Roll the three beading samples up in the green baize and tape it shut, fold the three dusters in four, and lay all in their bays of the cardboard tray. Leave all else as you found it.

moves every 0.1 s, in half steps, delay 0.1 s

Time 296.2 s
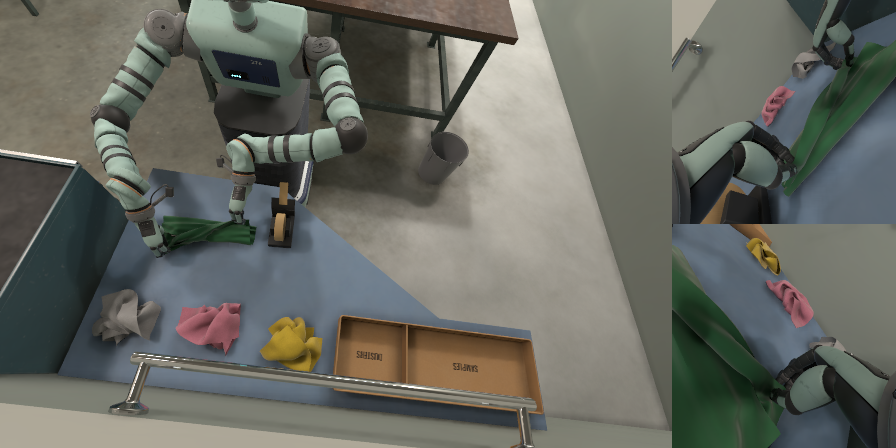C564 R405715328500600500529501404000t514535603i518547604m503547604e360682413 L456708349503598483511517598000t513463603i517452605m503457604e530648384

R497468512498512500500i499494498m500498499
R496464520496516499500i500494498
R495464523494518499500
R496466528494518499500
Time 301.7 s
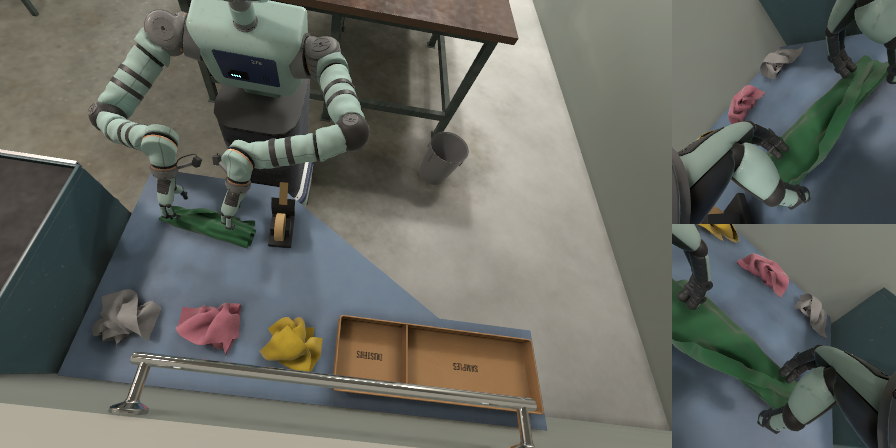C564 R412707357510599512473514405049t512509604i518570605m503570605e356685417 L451707352498599515527486595049t512491605i518430605m503430605e530645384

R503498503t500497500 L497500503
hold
hold
L502496502
R502496502t500498500i500501500m500501500 Lt501499500
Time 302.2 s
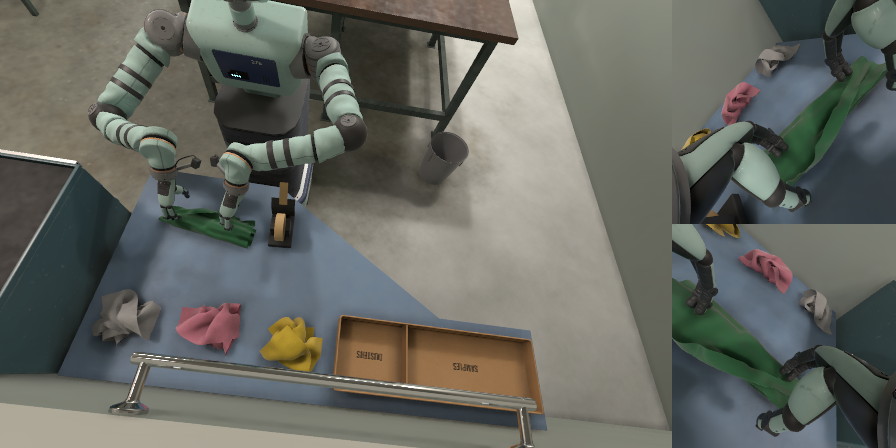C564 R413708357512598515473518405055t512506604i518573605m503573605e357684416 L450708352498598519527483595055t512494605i518427605m503427605e529645384

R509492498504500501500 L510496500498500498500i500501500m500501500e502494500
R518490494508498500500t500498500i500502500m500502500 L521496499497502497500t500497500i500502500m500503500
R528490492513498499500t500498500i500503500m501503500 L530494496495502497500i500501500m500501500
R535488489517500498500t500498500 L536494496493500496500t500493500i500504500m500502500
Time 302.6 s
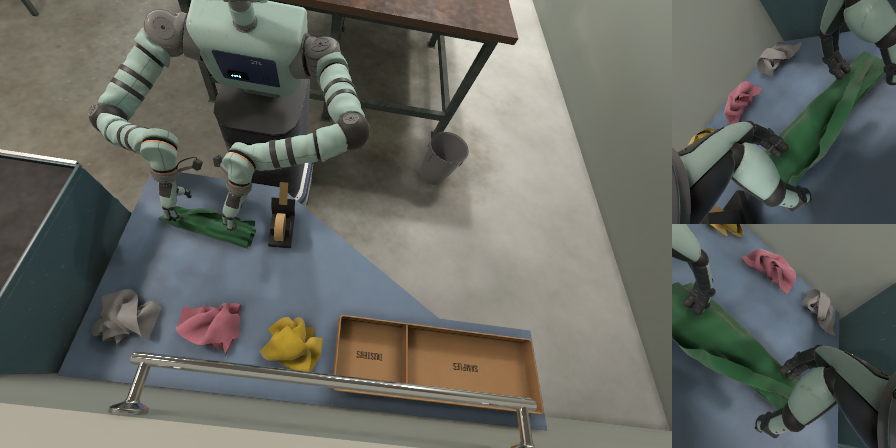C564 R415707356512597520474522406058t512504604i518575605m503575605e359683414 L453707352499599517527484595052t513493605i518428605m503428605e531644384

R543492491517500498500t500497500i500503500m500503500 L538494496491500494500t500497500i500504500m500504500
R546496496513500497500t500497500 L536494496490502490500t500497500i500502500m500502500
R539498500513500495500 L529494498490502490500i500501500m500502500
R528500504512500494500m500501500 L521494499490500492500t500501500i500501500m500502500
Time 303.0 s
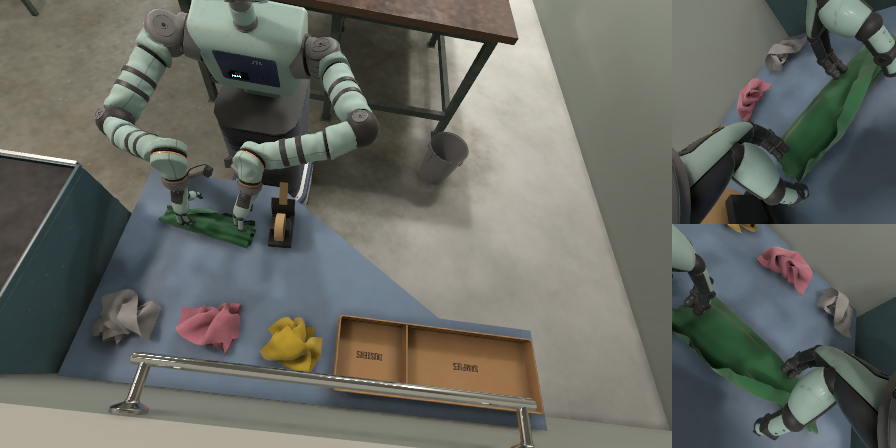C564 R425706354514594532474534410065t512501605i518578605m503578605e367678407 L461707350505599510527489596045t513488605i518431605m503431605e536643386

R516502512509500498500 L510496500491500496500t500496500i500503500
R506504520504500499500 L504496501492500498500t500499500i500502500
R499502524 L502496502494500499500
R496500528498500500500 L500498502496500499500t500495500i500504500m500503500
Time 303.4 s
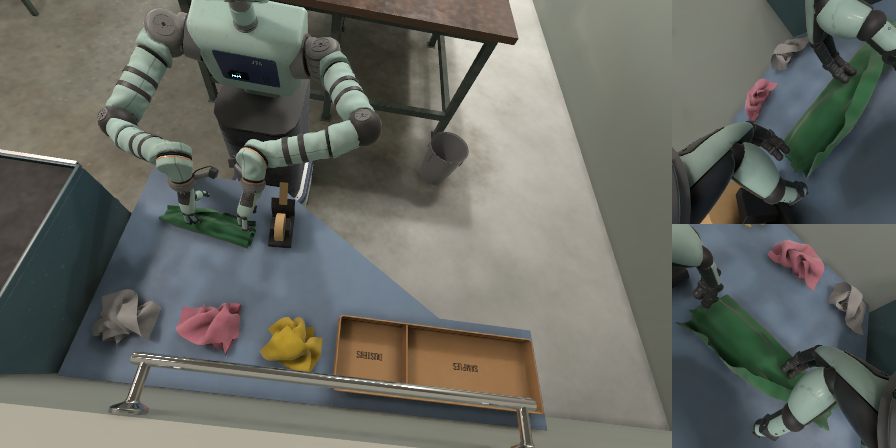C564 R428707357516592537475540412066t512500604i518578605m503579605e370677406 L463706349507600503527495596041t513487605i517433606m503433605e538642387

R492500527496500501500 Lt500501500i500501500m500501500
R488500526495500503500t500501500 L500496502498500500500t500495499i500504499m500502500
R480498524495500503500t501505500i499497500m500498500 L500496502t500501500i500501500m500502500
R475498521493500503500t500502500i500498500e478514518 L498498502498500502500t500501500
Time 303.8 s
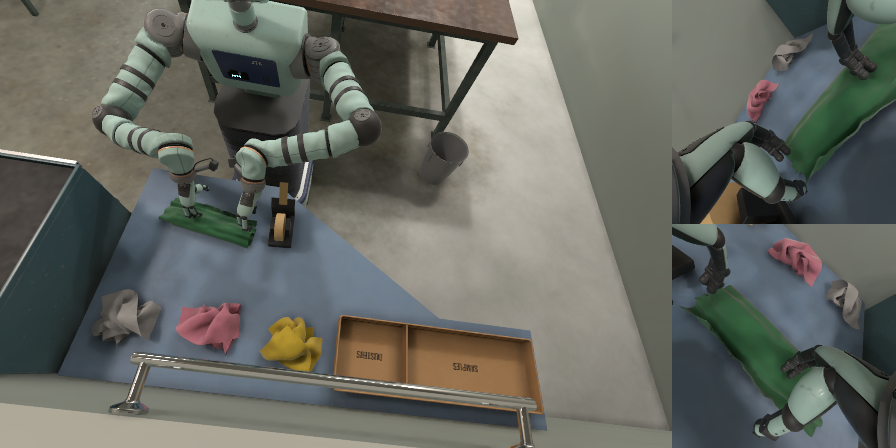C564 R426708363515593534474536411065t512501604i518578605m503579605e365678408 L463706349508600501527497596036t513484604i517437605m503435605e538642387

R471500520493498505500t500503500i500498500 Lt500501500
R469502520493498505500t500501500i500499500m500498500 L497496503498500500500
R469504520493500505500t500503500i500498500m500499500 L497496503498500500500
R469504518491500504500t500508500i500495500m500497500 L496498501498500502500
